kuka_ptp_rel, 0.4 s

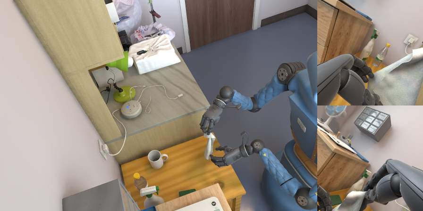R joints 34 18 4 130 46 -75 -10, 599 -202 811, 48 30 -83, 70 43 56, 0, tips 14 41 124, 24 51 125, 6 53 125, -13 48 121. L joints 54 0 -77 93 -30 -73 147, 588 -150 670, 54 -72 -43, -80 -60 0, 38, tips 17 -20 123, 26 -74 124, 6 -74 125, -15 -74 121. Torso joints 133. Camera 858 520 1914, -5 -67 -74, -94 28 -19

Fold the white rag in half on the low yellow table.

L: PTP_REL {A1 0.84, A2 5.58, A3 1.04, A4 3.81, A5 3.96, A6 5.12, A7 -2.61}
L: GRIP(37.5)
